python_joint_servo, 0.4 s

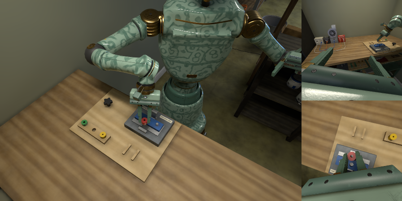R joints 87 54 -66 117 -153 113 24, 552 -254 115, 45 -3 -89, -6 -100 0, 23. L joints 11 50 35 135 -102 72 -49, 449 291 258, 70 -69 -17, -71 -66 -25, 110. Torso joints 243. Base. Camera 971 -220 750, -63 -1 -78, -3 100 0
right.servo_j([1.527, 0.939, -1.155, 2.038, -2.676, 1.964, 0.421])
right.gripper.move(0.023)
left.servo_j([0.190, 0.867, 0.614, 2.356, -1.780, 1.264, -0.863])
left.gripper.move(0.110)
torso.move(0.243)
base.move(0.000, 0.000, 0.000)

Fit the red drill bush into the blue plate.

right.servo_j([1.577, 0.938, -1.288, 2.168, -2.721, 1.992, 0.660])
right.gripper.move(0.012)
left.servo_j([0.188, 0.865, 0.612, 2.356, -1.782, 1.262, -0.864])
torso.move(0.244)
